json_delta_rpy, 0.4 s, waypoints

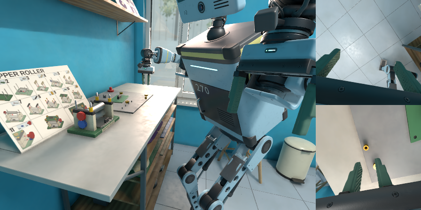R 204 -569 129, 0 -1 -100, 78 -62 1, 27. L 351 396 266, 19 8 -98, 1 -100 -8, 110. Base. Camera 634 569 370, -40 -86 -32, -91 41 4

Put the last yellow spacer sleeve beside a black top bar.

{"right": {"position": {"x": 0.0, "y": -1.6, "z": -0.8}, "rotation": {"roll": 0.2, "pitch": 0.1, "yaw": 0.0}}, "left": {"position": {"x": -0.3, "y": -1.5, "z": 1.0}, "rotation": {"roll": 0.1, "pitch": 0.0, "yaw": 0.0}}, "base": {"forward": 2.1, "left": 11.3, "turn_left": 0.1}}
